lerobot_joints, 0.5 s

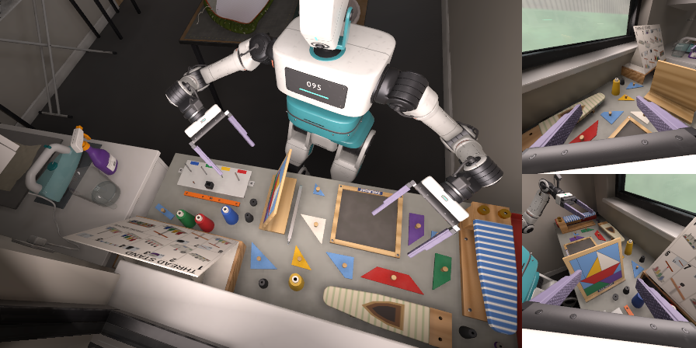R joints 46 56 -22 118 -74 81 -17, 422 -139 272, 16 76 -64, 94 -30 -13, 128. L joints -26 39 56 132 -89 75 -17, 395 376 226, 77 -42 -48, -41 -90 14, 128. Torso joints 352. Base. Camera 707 268 1013, -32 -35 -88, -53 84 -14
{"right_j1.pos": 46.1, "right_j2.pos": 55.7, "right_j3.pos": -22.0, "right_j4.pos": 117.8, "right_j5.pos": -74.0, "right_j6.pos": 81.1, "right_j7.pos": -17.4, "right_grip.pos": 100, "left_j1.pos": -25.6, "left_j2.pos": 39.4, "left_j3.pos": 56.0, "left_j4.pos": 131.8, "left_j5.pos": -88.5, "left_j6.pos": 74.7, "left_j7.pos": -16.5, "left_grip.pos": 100, "t1.pos": 352.4, "forward.pos": 0.0, "left.pos": 0.0, "turn_left.pos": 0.0}

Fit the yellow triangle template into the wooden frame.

{"right_j1.pos": 38.6, "right_j2.pos": 63.2, "right_j3.pos": -20.6, "right_j4.pos": 120.7, "right_j5.pos": -84.1, "right_j6.pos": 72.7, "right_j7.pos": -8.8, "right_grip.pos": 26, "left_j1.pos": -16.4, "left_j2.pos": 53.8, "left_j3.pos": 28.5, "left_j4.pos": 135.8, "left_j5.pos": -117.6, "left_j6.pos": 66.8, "left_j7.pos": 14.8, "left_grip.pos": 42, "t1.pos": 352.4, "forward.pos": 0.3, "left.pos": 0.0, "turn_left.pos": 0.0}
